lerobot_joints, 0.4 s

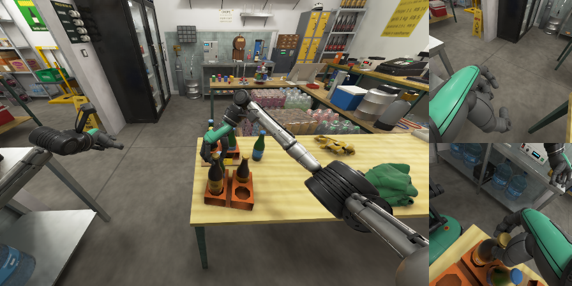R joints 63 15 -44 71 88 -102 -52, 472 -24 231, -21 -4 -98, -23 97 0, 20, tips 14 30 124, 24 61 125, 6 68 125, -10 43 56, -22 41 51. L joints 16 54 -5 111 34 -65 85, 562 351 249, 48 -43 -76, -66 -75 0, 25, tips 17 -19 106, 17 -75 107, 6 -44 74, -10 -40 66, -21 -39 59. Torso joints 342. Base. Camera 106 -3 592, 79 -3 -61, -4 -100 0
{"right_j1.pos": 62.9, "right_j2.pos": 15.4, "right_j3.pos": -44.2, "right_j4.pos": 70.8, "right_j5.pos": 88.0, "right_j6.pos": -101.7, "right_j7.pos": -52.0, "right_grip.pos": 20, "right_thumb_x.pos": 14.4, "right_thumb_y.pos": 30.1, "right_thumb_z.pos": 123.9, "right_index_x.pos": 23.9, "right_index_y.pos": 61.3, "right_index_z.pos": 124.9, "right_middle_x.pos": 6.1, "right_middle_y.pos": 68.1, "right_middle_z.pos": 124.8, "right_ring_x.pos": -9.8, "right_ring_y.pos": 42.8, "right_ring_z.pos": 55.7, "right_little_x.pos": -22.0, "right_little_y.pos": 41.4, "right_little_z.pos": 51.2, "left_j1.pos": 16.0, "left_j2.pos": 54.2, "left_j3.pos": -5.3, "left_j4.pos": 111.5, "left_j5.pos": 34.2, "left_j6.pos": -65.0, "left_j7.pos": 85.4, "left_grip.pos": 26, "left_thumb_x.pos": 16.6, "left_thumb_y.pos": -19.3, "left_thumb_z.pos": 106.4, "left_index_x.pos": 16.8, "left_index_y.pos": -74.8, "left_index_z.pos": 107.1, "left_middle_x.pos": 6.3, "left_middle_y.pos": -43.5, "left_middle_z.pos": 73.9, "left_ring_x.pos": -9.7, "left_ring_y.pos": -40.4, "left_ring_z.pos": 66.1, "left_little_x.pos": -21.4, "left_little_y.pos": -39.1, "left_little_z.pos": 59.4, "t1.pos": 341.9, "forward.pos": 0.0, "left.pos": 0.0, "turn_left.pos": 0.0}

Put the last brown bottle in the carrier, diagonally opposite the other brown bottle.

{"right_j1.pos": 62.8, "right_j2.pos": 15.3, "right_j3.pos": -44.4, "right_j4.pos": 70.3, "right_j5.pos": 88.1, "right_j6.pos": -102.0, "right_j7.pos": -53.3, "right_grip.pos": 5, "right_thumb_x.pos": 18.3, "right_thumb_y.pos": 64.0, "right_thumb_z.pos": 108.9, "right_index_x.pos": 21.0, "right_index_y.pos": 45.3, "right_index_z.pos": 118.9, "right_middle_x.pos": 5.8, "right_middle_y.pos": 51.7, "right_middle_z.pos": 117.5, "right_ring_x.pos": -9.9, "right_ring_y.pos": 43.0, "right_ring_z.pos": 55.3, "right_little_x.pos": -21.6, "right_little_y.pos": 41.4, "right_little_z.pos": 51.2, "left_j1.pos": 15.9, "left_j2.pos": 54.2, "left_j3.pos": -5.2, "left_j4.pos": 111.6, "left_j5.pos": 34.2, "left_j6.pos": -65.0, "left_j7.pos": 85.4, "left_grip.pos": 27, "left_thumb_x.pos": 16.0, "left_thumb_y.pos": -18.8, "left_thumb_z.pos": 106.0, "left_index_x.pos": 16.8, "left_index_y.pos": -75.6, "left_index_z.pos": 107.1, "left_middle_x.pos": 6.3, "left_middle_y.pos": -43.6, "left_middle_z.pos": 73.7, "left_ring_x.pos": -9.7, "left_ring_y.pos": -40.4, "left_ring_z.pos": 66.2, "left_little_x.pos": -20.8, "left_little_y.pos": -39.5, "left_little_z.pos": 58.6, "t1.pos": 342.0, "forward.pos": 0.0, "left.pos": -0.1, "turn_left.pos": 0.0}
